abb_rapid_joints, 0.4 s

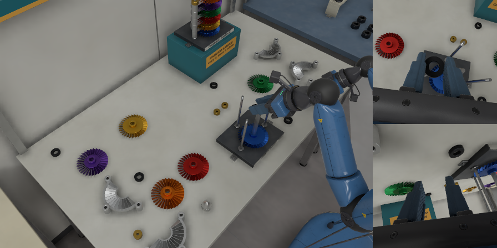R joints 19 -7 110 38 -79 -45, 496 -216 87, 55 45 -70, -50 85 15, 34. L joints -23 7 128 -20 -94 -161, 543 100 255, 70 7 -71, 9 -100 -1, 30. Torso joints 705. Base. Camera 246 729 1004, 43 -45 -78, -73 -68 -1
T_ROB_R: MoveAbsJ [19.0,-6.7,110.5,38.2,-78.9,-45.0], vmax, fine, tool0;
T_ROB_R: g_MoveTo 34.3;
T_ROB_L: MoveAbsJ [-23.0,7.2,127.9,-19.7,-93.6,-160.8], vmax, fine, tool0;
T_ROB_L: g_MoveTo 30.4;
Set_torso [705.1];
Set_base [0.0,0.0,0.0];

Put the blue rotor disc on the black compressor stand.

T_ROB_R: MoveAbsJ [32.5,1.0,101.9,44.3,-92.6,-3.9], vmax, fine, tool0;
T_ROB_L: MoveAbsJ [-28.6,10.3,120.6,-20.1,-89.5,-158.8], vmax, fine, tool0;
T_ROB_L: g_MoveTo 0.8;
Set_base [-0.1,-0.2,0.0];
